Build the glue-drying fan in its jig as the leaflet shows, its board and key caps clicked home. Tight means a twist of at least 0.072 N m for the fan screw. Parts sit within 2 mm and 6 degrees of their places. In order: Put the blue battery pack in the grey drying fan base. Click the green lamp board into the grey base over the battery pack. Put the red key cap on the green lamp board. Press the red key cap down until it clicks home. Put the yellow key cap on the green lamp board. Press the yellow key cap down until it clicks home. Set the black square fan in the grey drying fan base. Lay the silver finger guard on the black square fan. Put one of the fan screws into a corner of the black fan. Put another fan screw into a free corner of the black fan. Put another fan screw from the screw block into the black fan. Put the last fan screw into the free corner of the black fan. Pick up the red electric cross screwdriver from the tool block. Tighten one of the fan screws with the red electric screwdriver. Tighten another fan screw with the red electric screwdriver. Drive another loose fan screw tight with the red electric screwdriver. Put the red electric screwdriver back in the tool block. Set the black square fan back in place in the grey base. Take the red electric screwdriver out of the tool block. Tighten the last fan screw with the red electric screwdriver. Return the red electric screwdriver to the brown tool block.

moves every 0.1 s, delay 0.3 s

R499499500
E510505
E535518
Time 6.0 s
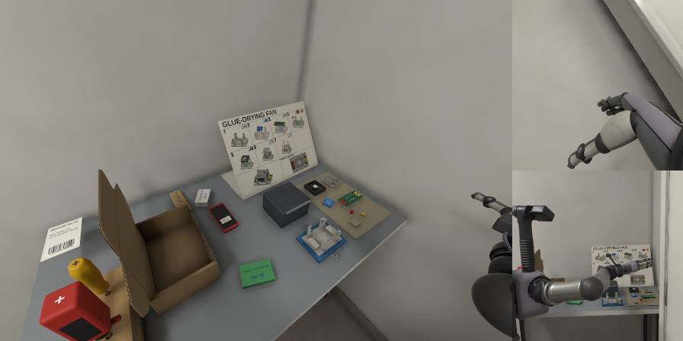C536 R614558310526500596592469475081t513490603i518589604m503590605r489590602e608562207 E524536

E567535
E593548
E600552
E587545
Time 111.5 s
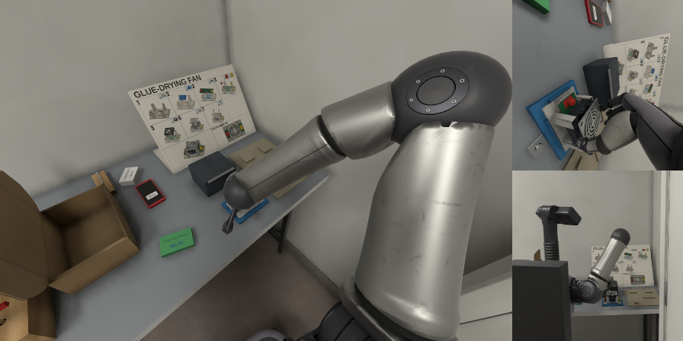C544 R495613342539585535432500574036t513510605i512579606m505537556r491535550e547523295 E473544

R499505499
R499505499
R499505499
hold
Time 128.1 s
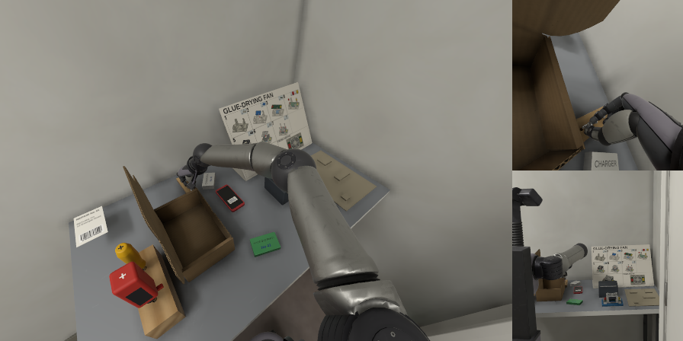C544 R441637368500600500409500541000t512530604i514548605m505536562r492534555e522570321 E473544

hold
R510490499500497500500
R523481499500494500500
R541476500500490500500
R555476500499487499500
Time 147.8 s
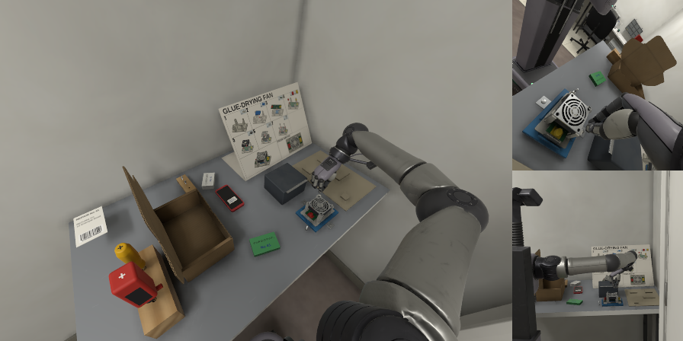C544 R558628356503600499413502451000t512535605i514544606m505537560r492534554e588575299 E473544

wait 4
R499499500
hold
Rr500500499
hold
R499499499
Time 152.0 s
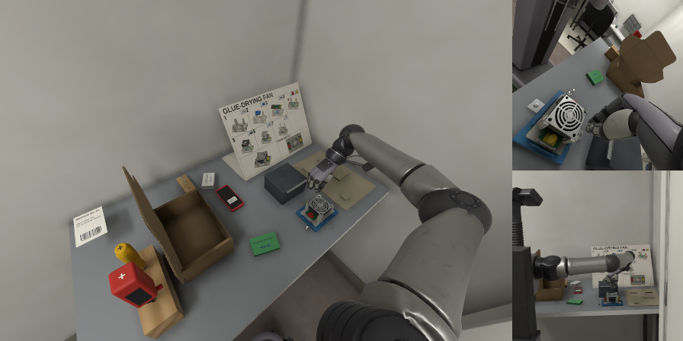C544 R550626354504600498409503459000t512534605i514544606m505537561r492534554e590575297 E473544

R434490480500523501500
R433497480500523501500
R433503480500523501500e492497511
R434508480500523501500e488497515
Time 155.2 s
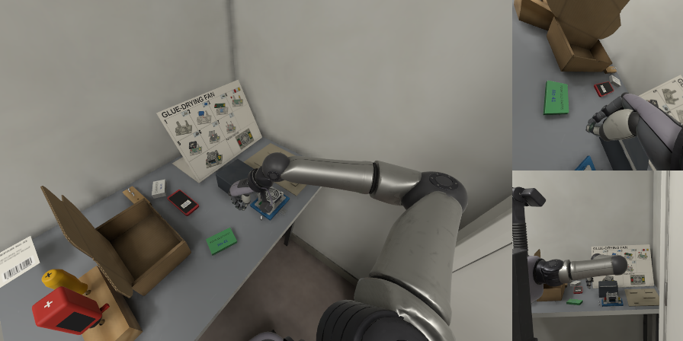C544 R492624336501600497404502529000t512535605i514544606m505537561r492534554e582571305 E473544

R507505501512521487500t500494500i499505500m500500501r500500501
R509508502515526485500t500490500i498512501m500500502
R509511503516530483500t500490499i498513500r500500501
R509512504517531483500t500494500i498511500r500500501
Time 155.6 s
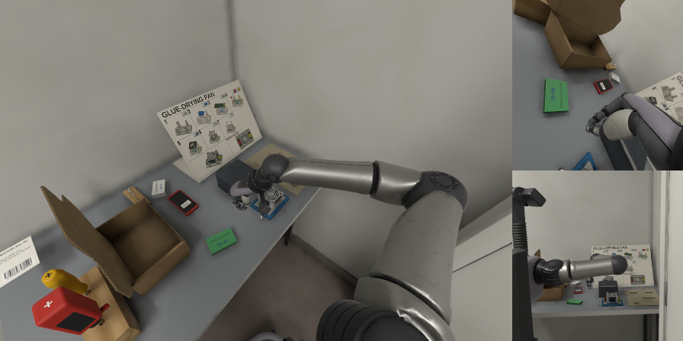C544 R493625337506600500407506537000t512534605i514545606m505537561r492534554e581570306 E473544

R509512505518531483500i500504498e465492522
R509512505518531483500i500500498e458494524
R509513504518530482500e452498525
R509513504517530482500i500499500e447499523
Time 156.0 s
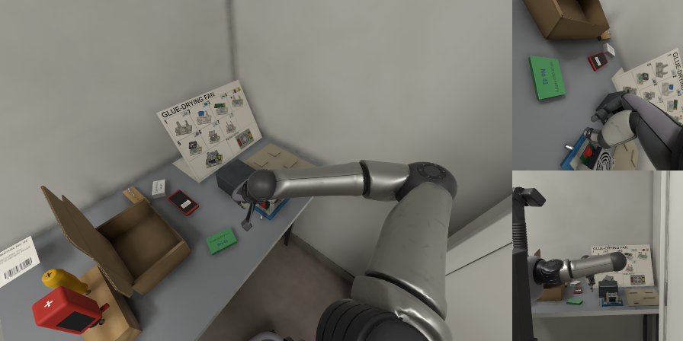C544 R497629338528595513427513568009t512525604i512556606m505537563r492534555e573567311 E473544

R509512504516528483500
R508512504514525485500e449499514
R506514502511519489500e459499510
R504515501507512493500e468498506
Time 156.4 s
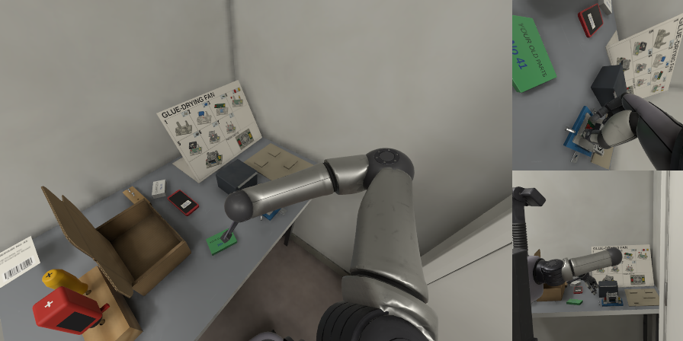C544 R501633340552584516458508590009t512524605i513555605m505537563r492534555e557566319 E473544

R502512500504506496500e479498503
hold
hold
hold
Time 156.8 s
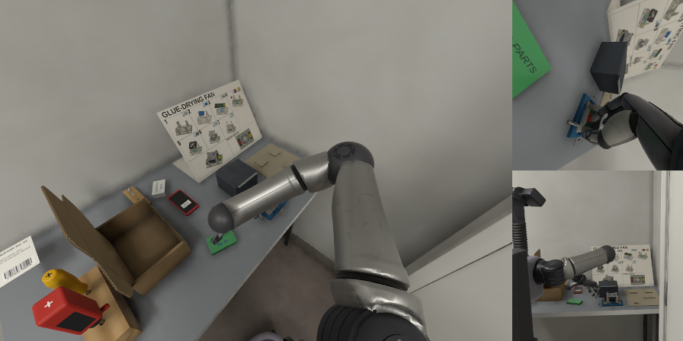C544 R504638341565575514479501598009t512524605i513555605m505537563r492534555e545566321 E473544

hold
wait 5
R501504499
R503510500500501500500
R505513500
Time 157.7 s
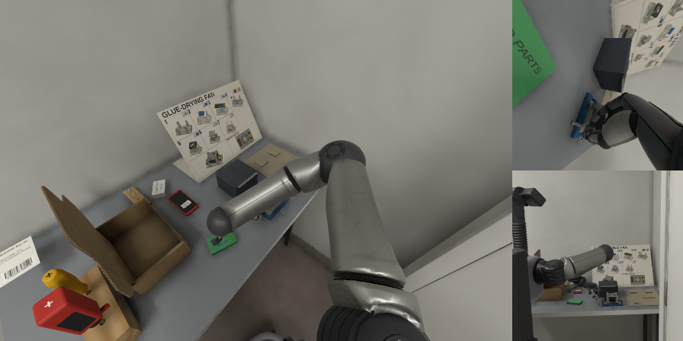C544 R504639341566574514480500598009t512524605i513555605m505537563r492534555e544565321 E473544

R506512500
R505509500
R504507500
hold
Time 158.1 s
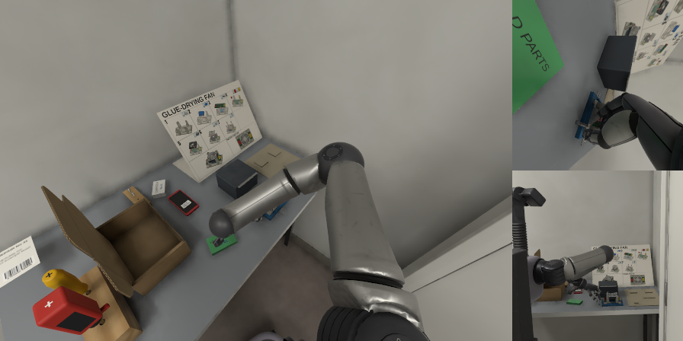C544 R506643342566574513481500598009t512524605i513555605m505537563r492534555e544567321 E473544

hold
hold
hold
R500499499t500506500i500495500
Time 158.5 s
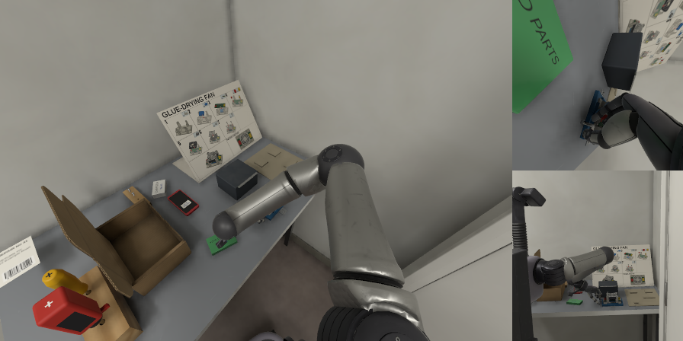C544 R507645342566574513481500598009t512524605i513555605m505537563r492534555e544568322 E473544

R500500500
Rt500506500i500494500
Rt501505500i501494500
R500499499t501505500i501494500
Rt500505500i501494500
Rt500502499i500497499
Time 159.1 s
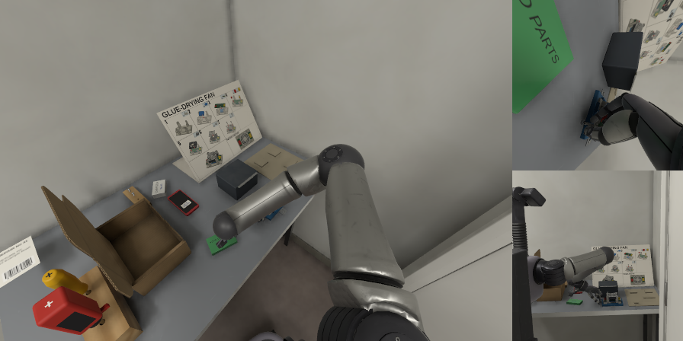C544 R507645342566574513481500598000t512530605i513549606m505537563r492534555e545568322 E473544

Rm500500499r500500499
Ri500499499m500500498
Rr500500498
hold
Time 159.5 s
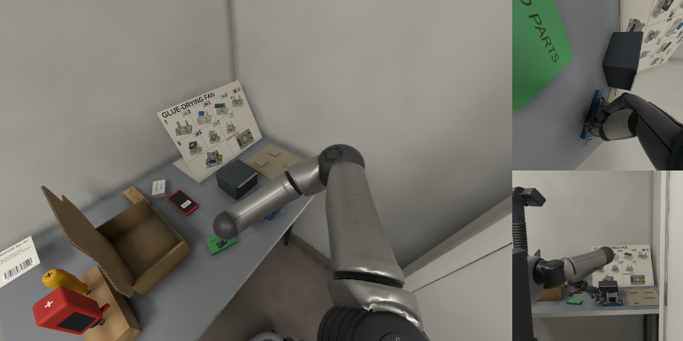C544 R507645342566574513481500598000t513532605i514544606m505537562r492534555e545568321 E473544

hold
R499498499
R498497498500500501500
R496496497499500504500
R494496496499501509500
R493496495498502515500
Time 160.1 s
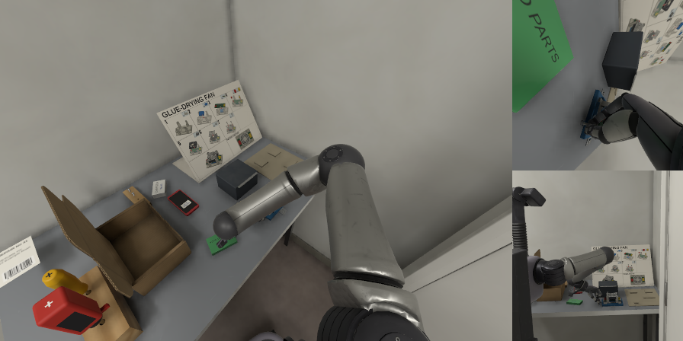C544 R507645342566574513481500598000t512531605i514543605m505537561r492534553e545568321 E473544

R492496494498502519500
R493497494497502522500e531503493
R493497494497503524500e534505492
R494498495497503525500e535506490
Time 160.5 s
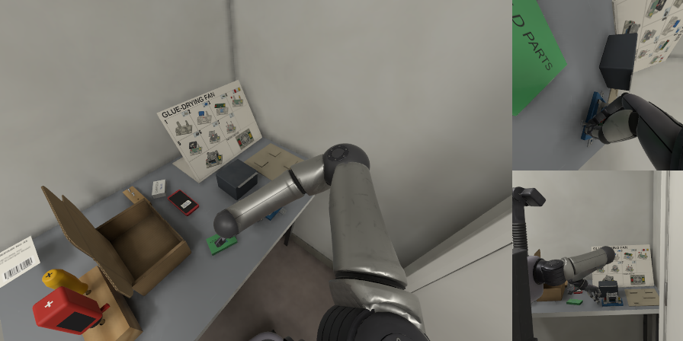C544 R505644341557582511482500598000t512531605i514543605m505537561r492534553e550567321 E473544

R495498496497503525500e535507488
R496500496497503525500e535509486
R497500496497503524500e537512484
R498501496497503524500e536512482
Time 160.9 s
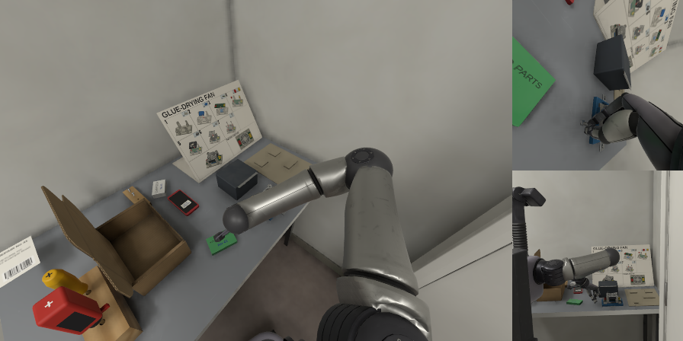C544 R502644339532594506485499599000t512531605i514543605m505537561r492534553e561569318 E473544

R499502497497502522500
R500502498497502521500
R500502499498502520500
R501503499498502518500
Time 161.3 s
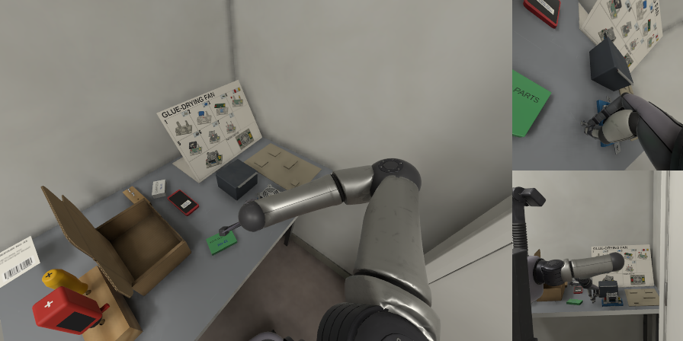C544 R500644338505600502489499599000t512531605i514543605m505537561r492534553e573572312 E473544

R501503499498502515500
R501504499499501510500
R501504499
R502504500
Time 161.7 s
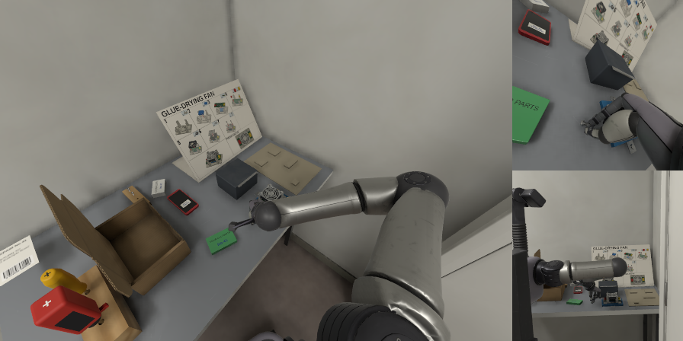C544 R500644338482598499492500600000t512531605i514543605m505537561r492534553e581575306 E473544

R501503500
R501502500
R500502499
hold
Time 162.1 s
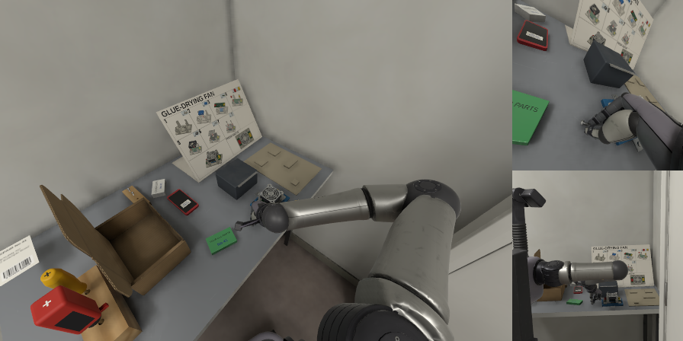C544 R500646338476597498492500600000t512531605i514543605m505537561r492534553e583576305 E473544

Rt501506499i500499500m500500499
hold
hold
R500500501t500502500i500499500
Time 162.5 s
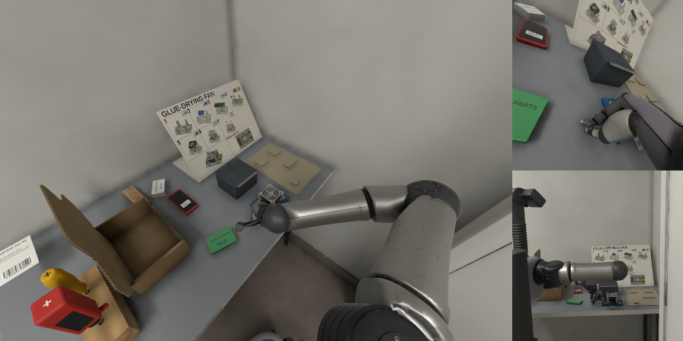C544 R500646338476597498492500600000t513532605i514542605m505537561r492534553e583576305 E473544

R500499501t500499500i500499500m500500501
Rt500498500i500501500
R499498500t500496499i500502500
Rt500495500i500504501
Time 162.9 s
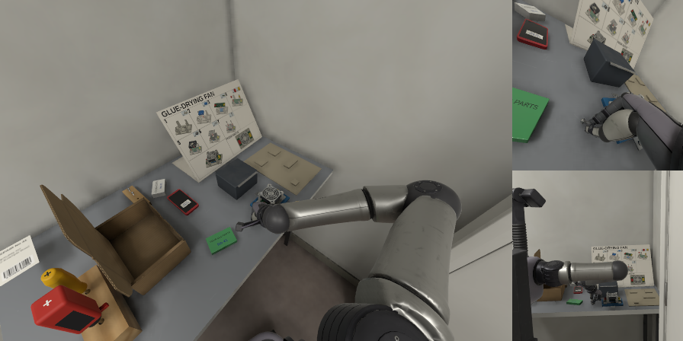C544 R500646338476597498492500600000t513532605i514543605m505537560r492534553e583576305 E473544

R499495499t500492500i499510501r500500501
R499490499500500497500i499510500m500500501
R498482499500500494500t500497500r500500502
R493472499501500488500m500500501
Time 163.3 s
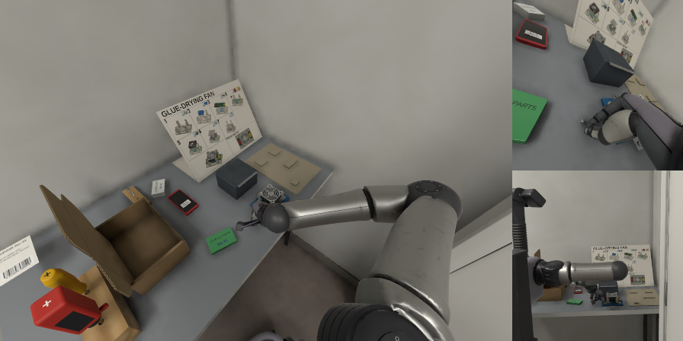C544 R501646338476597498492500600001t513528605i514546606m505537561r492534553e583576305 E473544

R489464499501500484500m500500501
R488463499501500483500
R490466499501500485500
R494477498
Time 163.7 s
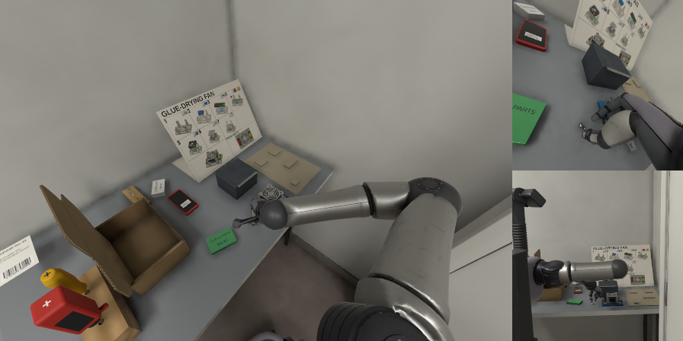C544 R500639338484599499493500600009t513524605i513554606m505537562r492534555e579572308 E473544

R497488498500500495500
R499496499500500498500
hold
hold
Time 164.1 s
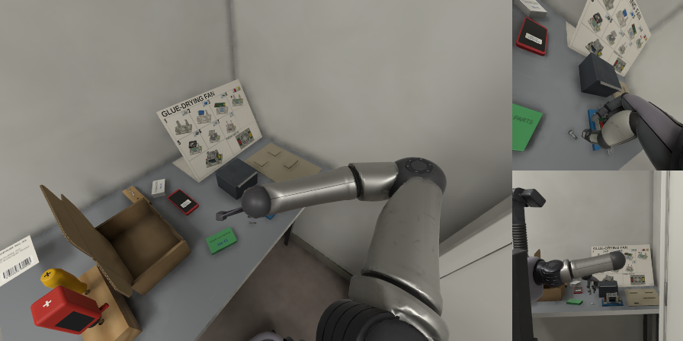C544 R498629337499600500493500600010t513524605i513554606m505537562r492534555e574566311 E473544

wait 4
R499500500
hold
hold
hold
Rt500499500i500502500
Rt500492501i499510501
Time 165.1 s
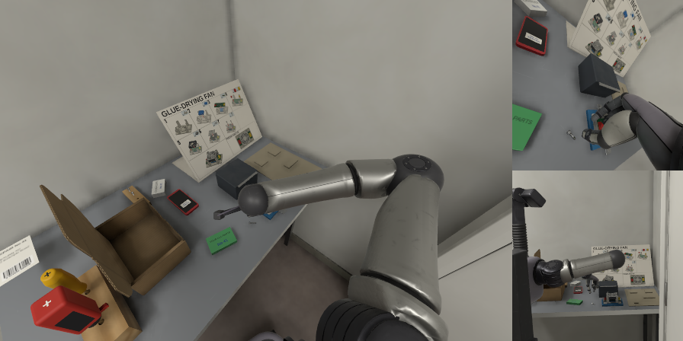C544 R497629338500600500493500600010t513524605i513555606m505537562r492534555e573566311 E473544

Rt500480501i499522501
Rt500472499i500528499
Rt500474497i501523497
Ri501513497
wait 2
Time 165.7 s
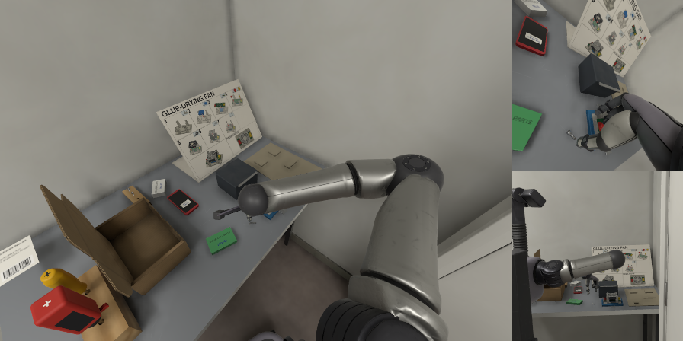C544 R497629338500600500493500600045t513501606i512580606m505537562r492534555e573566311 E473544

Rt500499500
hold
hold
hold
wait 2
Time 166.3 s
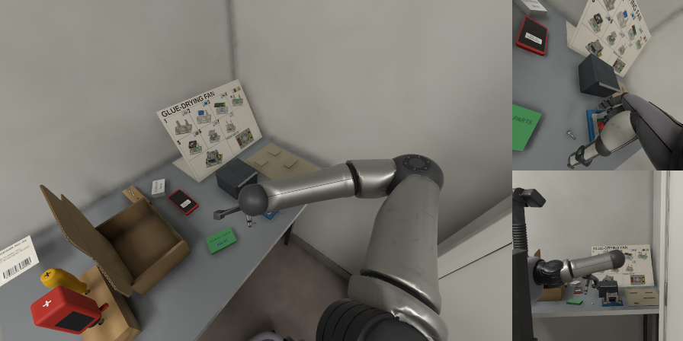C544 R497629338500600500493500600061t513490603i513589604m505537562r492534555e573566311 E473544

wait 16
R501510497500499500500t500509500i499491499
R502521495500498500500t500514496i499484490
R503532493500497500500t500515489i500484487
R502535493t500512487i501489489e498516504
R501532494500498500500t500511491i501490496
R501526496t501511496i501490499
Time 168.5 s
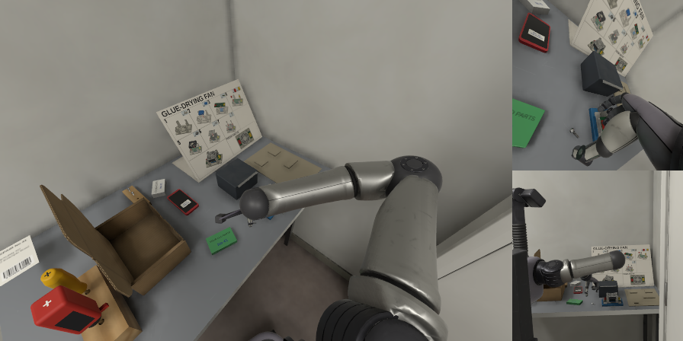C544 R498635337500600500491500600038t513504600i512572596m505537562r492534555e573568312 E473544

R500517498t501510499i501489500
Rt502510500i501495500
Rt500505500i500499500
Rt499496499i500500499m500500499r500500499
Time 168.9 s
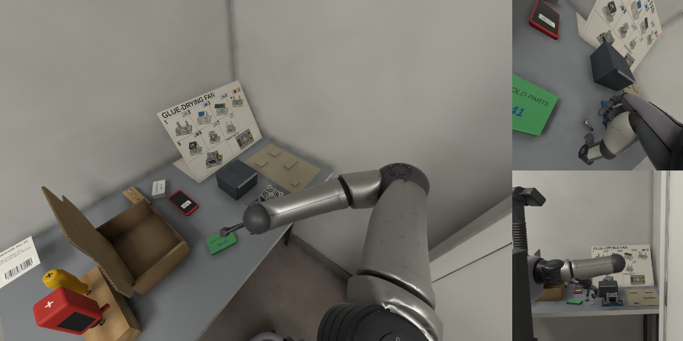C544 R499645335500600500489500599019t514517591i514559592m505537562r492534555e572573313 E473544

Rt499496500i500498500m501500500r500500501
Rt500501500m500500501r500500501
Rm500500501r500500501
Rt501505500i500499500
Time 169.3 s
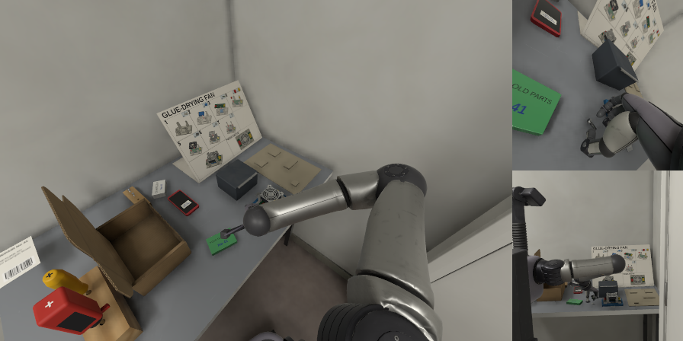C544 R499646335500600500489500599016t513518591i514557591m505537562r492534555e572573313 E473544

Rt500500499i500498499m500500499r500500499
Ri500499500
Rt500500499i500499499
Ri500499500m500500499r500500499
Rm500500499r500500499
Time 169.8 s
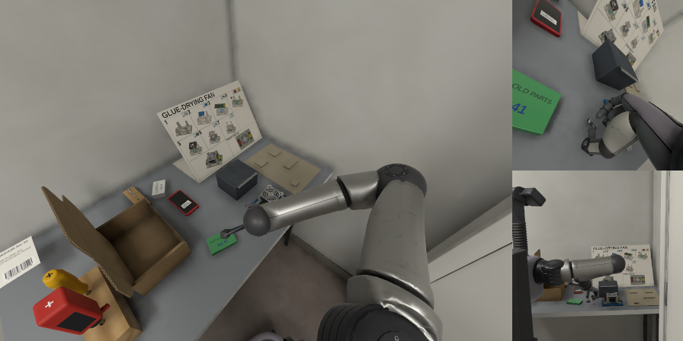C544 R499646335500600500489500599011t514522590i515554591m505537561r492534555e572573313 E473544

Rt501500501i500501501m500500501r500500501
Rt501501500i500501500r500500501
Rt500501500
Rt500501500
R499502502
R499505506
R499508507
R499508505
R499506502
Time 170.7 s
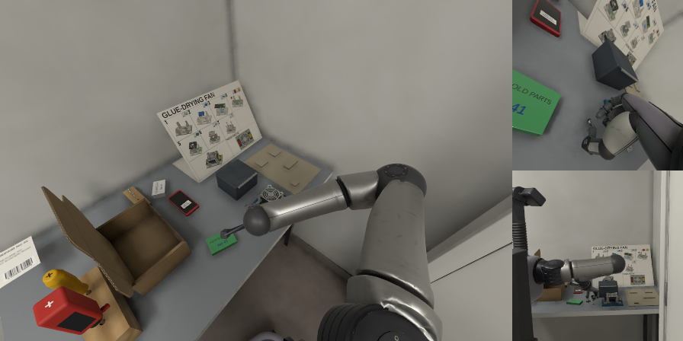C544 R498647336500600500489500599010t514523590i515555591m505536562r492534556e571573313 E473544

hold
hold
hold
hold
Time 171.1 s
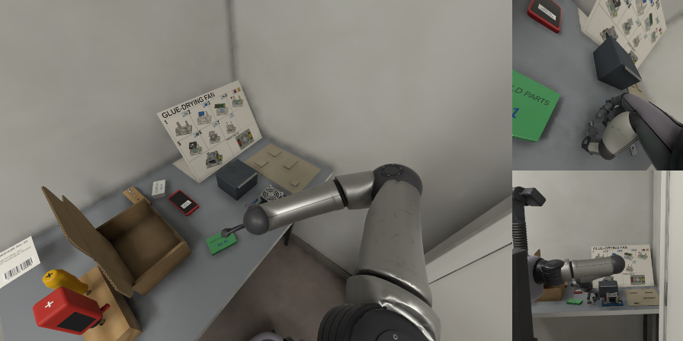C544 R498649337500600500489500599010t514523590i515555591m505536562r492534556e570574314 E473544

hold
R499501499
hold
R500502499
R500502500
R500503500
hold
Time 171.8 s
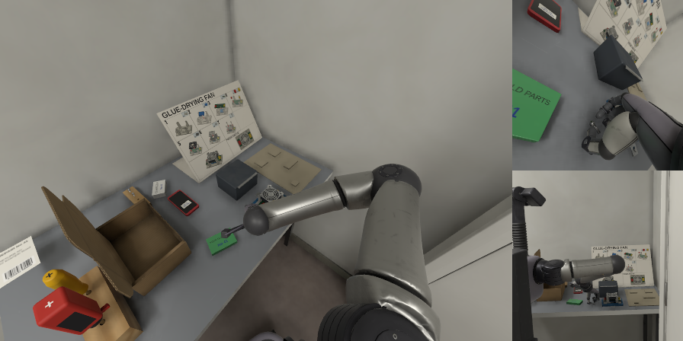C544 R498650337500600500489500599010t514523590i515555591m505537562r492534556e570574314 E473544

R499502499
hold
R499501499
hold
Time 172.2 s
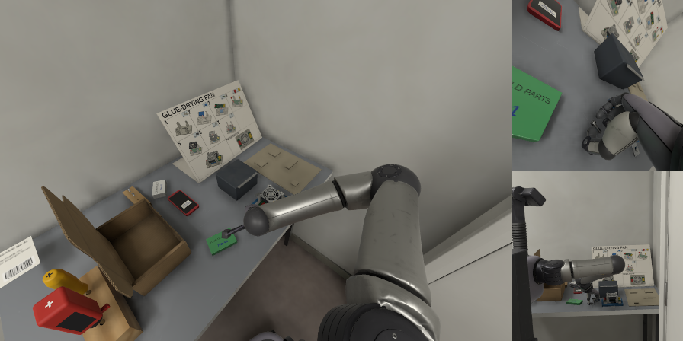C544 R498651337500600500489500599010t514523590i515555591m505537562r492534556e570575314 E473544

hold
Rt500505500i500496500
hold
Ri500496501
Ri500496501
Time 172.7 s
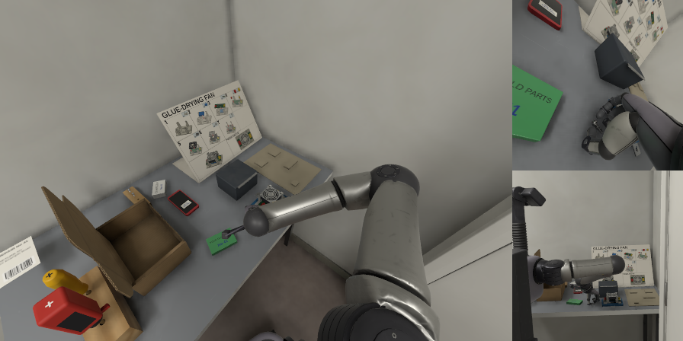C544 R498651337500600500489500599009t514524590i515555591m505536562r492534556e570575314 E473544

Rt500501500i500496500
Rt500501500i501495500
Rt500503500i501495500
R500499499i500498500
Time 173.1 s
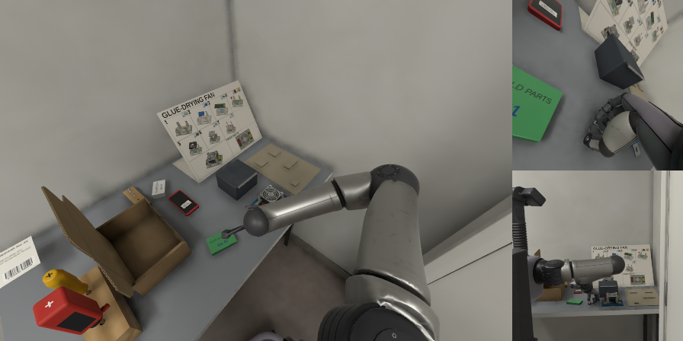C544 R498651338500600500489500599002t515528590i515550592m505536562r492534556e570575314 E473544

Rt500501499i500499499m500500499r500500499
Rt500502498i500498498m500500497r500500498
Rr500500497
Rt501503499i501497499m500500497
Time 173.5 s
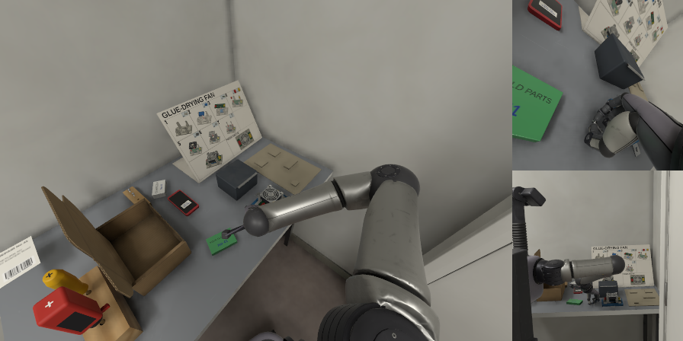C544 R498651337500600500489500599000t514529591i515547592m505537562r492534555e570575314 E473544

Rm500500497r500500498
R499500500r500500498
Ri500497499m500500498r500500498
Rm500500498r500501498
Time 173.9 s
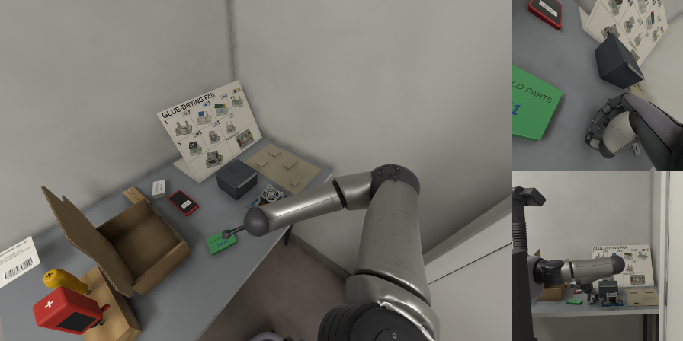C544 R498651337500600500489500599000t515530590i516547591m505537558r492534552e570575314 E473544

R499499499
hold
hold
hold
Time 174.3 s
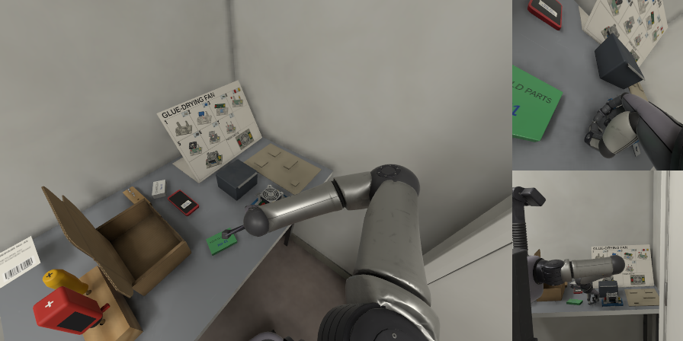C544 R498651337500600500489500599000t515530590i516546591m506537556r492535550e570575314 E473544

R499498499
R499496499
R500494500
R500491500
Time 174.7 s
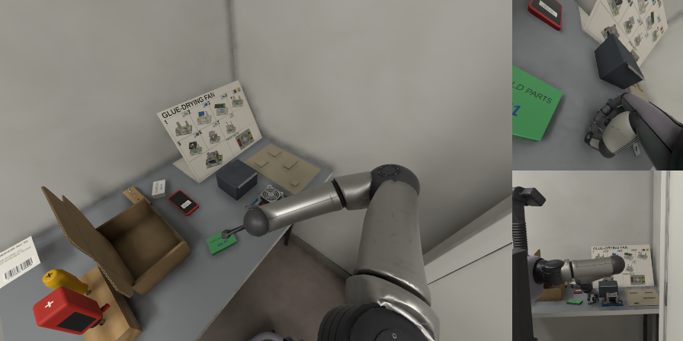C544 R498651337500600500489500599000t515530590i516546591m506537556r492535550e570575314 E473544

R500489500
R499488499
R499489499
R499490499
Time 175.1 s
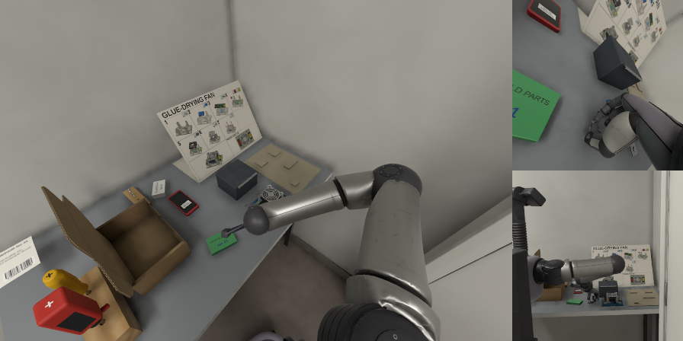C544 R498648337500600500489500599000t515530590i516546591m506537556r492535550e571574314 E473544

hold
hold
hold
hold
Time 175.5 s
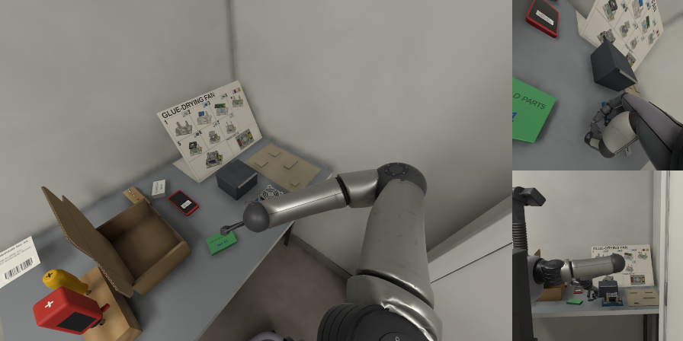C544 R498645337500600500489500599000t515530590i516546591m506537556r492535550e571572313 E473544

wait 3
R501493500500500502500
R503488501500500504500
R505486503499500508500
R507488504499500510500
R507490504498500511500
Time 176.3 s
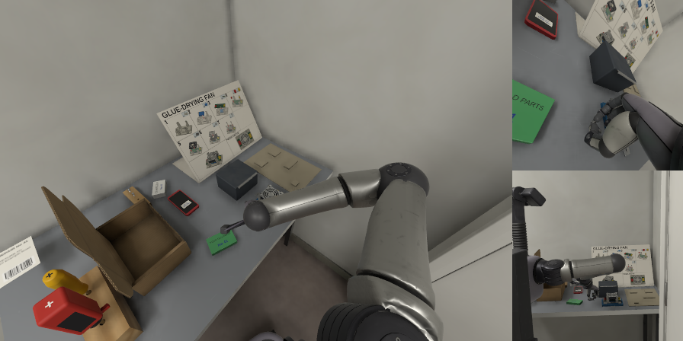C544 R499643338498600500489500599000t515530590i516546591m506537556r492535550e573572312 E473544

R507492504499501511500
R507492504499501511500
R507492504499501512500
R508492504498500512500
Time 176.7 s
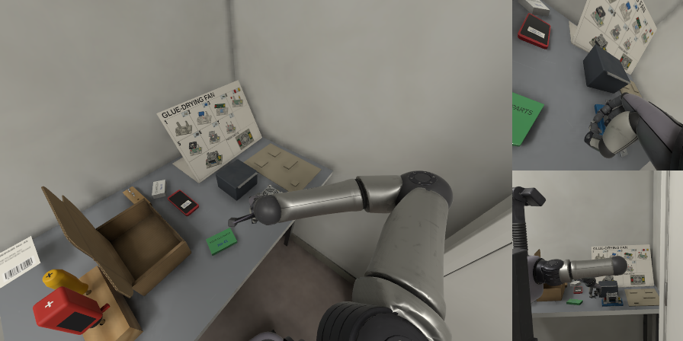C544 R501640339486599498489501599000t515530590i516546591m506537556r492535550e581574306 E473544

R508492504498500512500
R508492505498500512500
R507492505499501511500
R507493505499501511500
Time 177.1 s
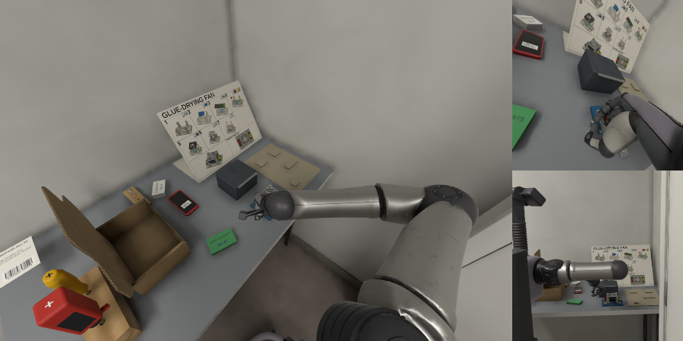C544 R503637341473596496490501599000t515530590i516546591m506537556r492535550e588576300 E473544

R507493505499501511500
R507493505498501512500
R507493505498501512500
R507493504498500512500
